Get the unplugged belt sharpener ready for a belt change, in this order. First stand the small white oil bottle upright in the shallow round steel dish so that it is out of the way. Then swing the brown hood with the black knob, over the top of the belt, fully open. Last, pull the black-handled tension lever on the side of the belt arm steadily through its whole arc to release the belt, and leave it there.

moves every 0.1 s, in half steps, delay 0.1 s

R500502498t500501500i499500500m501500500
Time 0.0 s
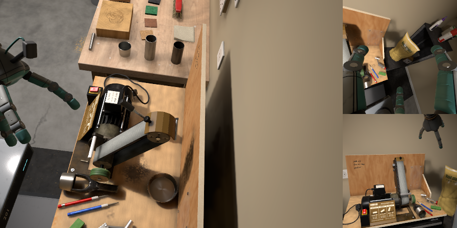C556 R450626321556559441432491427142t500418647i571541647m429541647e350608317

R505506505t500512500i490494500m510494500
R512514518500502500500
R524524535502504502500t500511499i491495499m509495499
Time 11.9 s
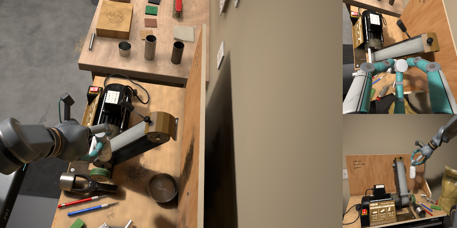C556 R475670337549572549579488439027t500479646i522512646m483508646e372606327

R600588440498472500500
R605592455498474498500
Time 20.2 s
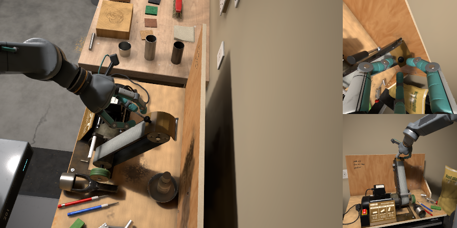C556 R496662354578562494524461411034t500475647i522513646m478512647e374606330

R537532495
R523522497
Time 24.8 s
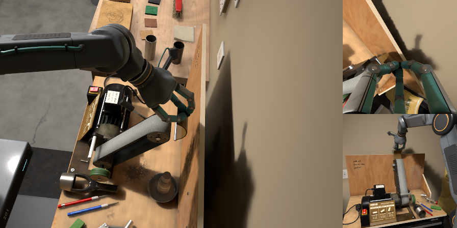C556 R525651351569572495529465411007t500489645i510506645m489505646e406614337

R498488498
R482472500t500488500i509505501m492509500
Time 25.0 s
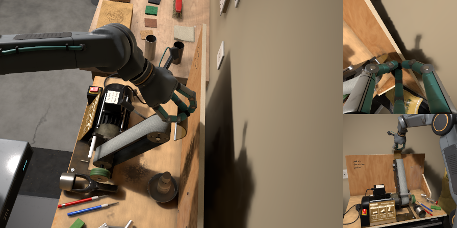C556 R526651351569572495529465411012t500487645i512507645m486505646e406614337

R463452503t500487501i511506501m489511500
R438450514498502498500t500488502m489508501
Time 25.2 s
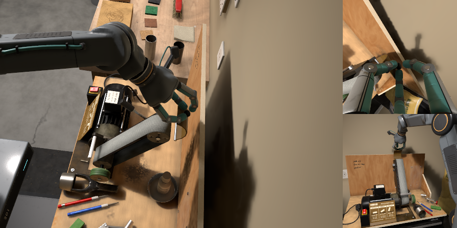C556 R525649351569572495529465411018t500484645i514509645m485508645e406614337

R410466527498506498500i506504501m494503501
R390490540497510496500
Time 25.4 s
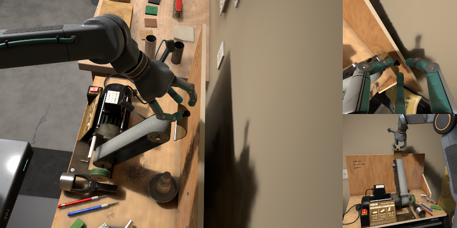C556 R522645352570572495529465411036t500474646i522513646m477515646e402612336

R377510549497510494500t500499500i502501500
R372524552497510494500t500499500
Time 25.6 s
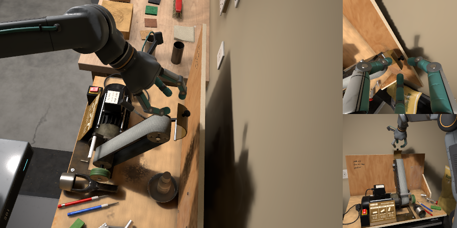C556 R514643355570571493527464411041t500472647i524514647m475515646e395610336

R374536553499510492500i501500500
R376546555499510492500
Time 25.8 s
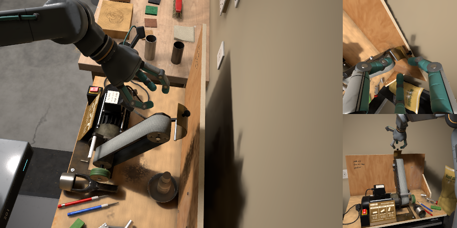C556 R503644359572569490523463410042t500472647i525514646m475515646e386608335

R380554555499510492500
R386562554499508492500
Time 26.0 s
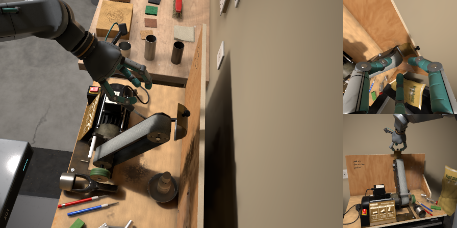C556 R493647363573567488520462410042t500471647i525514646m475515646e378606334

R395570551499508490500
R420576540501506490500
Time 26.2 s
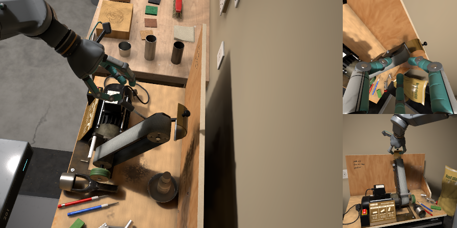C556 R484651368574565485517461409042t500471647i525515647m475515646e373606332

R456578527501506494500
R491570511502504496500
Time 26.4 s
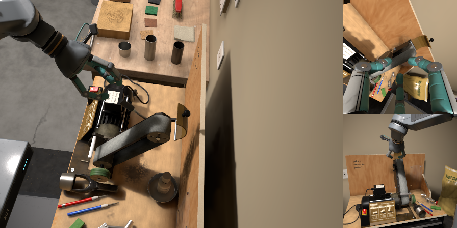C556 R476657372576563484514460409042t500471647i525515647m475515646e370606330

R512556502
R517538496
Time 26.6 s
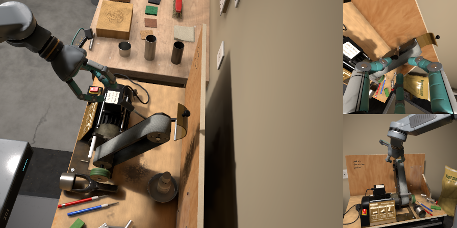C556 R474663373577562483512460409042t500471647i525515647m475515646e371606331

hold
hold
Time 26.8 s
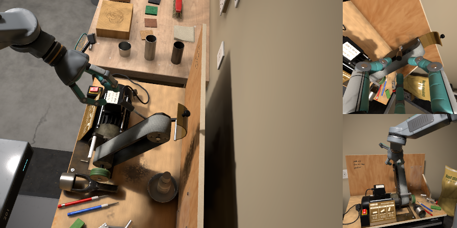C556 R476666373577561483511461409042t500471647i525515647m475515646e372606332

hold
hold
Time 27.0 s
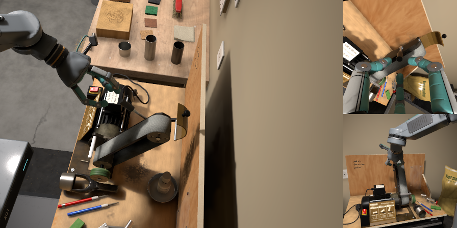C556 R476667373577562483511461409042t500471647i525515647m475515646e373606333

R513512496
R525522493
R542536489498500500500
